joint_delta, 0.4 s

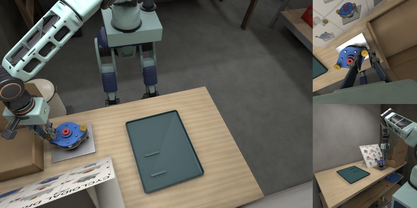R joints 16 55 -41 70 36 67 134, 518 -377 115, 1 0 -100, -20 -98 -1, 23. Torso joints 364. Base. Camera 905 -142 806, -51 21 -83, 27 96 8

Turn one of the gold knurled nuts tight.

R458531412503580525859477 B500500500
